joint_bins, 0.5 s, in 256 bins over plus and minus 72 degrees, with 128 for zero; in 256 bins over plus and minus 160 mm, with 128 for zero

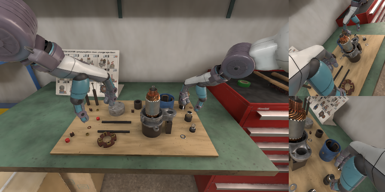R joints -6 135 32 114 97 -28 29, 733 -198 107, 0 0 -100, 86 51 0, 43, tips 22 27 153, 30 90 155, 6 90 154. L joints 125 63 -65 135 83 -80 42, 567 149 206, 0 0 -100, -85 52 0, 74, tips 21 -11 153, 30 -105 155, 5 -105 154. Torso joints 323. Base. Camera 257 2 436, 86 2 -52, 2 -100 0

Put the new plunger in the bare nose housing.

121 126 131 129 115 128 137 93 128 128 128 128 128 128 128 128 128 128 128 128 128 128 128 128 158 128 128 128 128 128 128 128 128 128 128 128 128 128
